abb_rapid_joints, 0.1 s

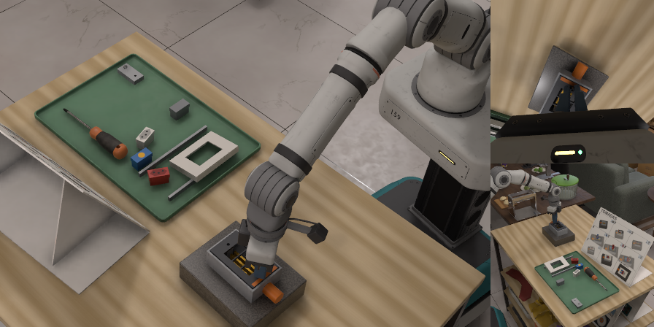R joints -12 48 74 0 58 61, 702 132 105, 0 0 -100, 76 65 0, 8. Torso joints 483. Camera 1292 722 1320, -44 -49 -75, -79 61 6
MoveAbsJ [-11.7,47.9,74.2,-0.2,58.1,61.4], vmax, fine, tool0;
g_MoveTo 7.8;
Set_torso [483.3];

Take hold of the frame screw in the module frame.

MoveAbsJ [-11.7,47.9,74.3,-0.1,58.0,89.3], vmax, fine, tool0;
g_MoveTo 0.0;
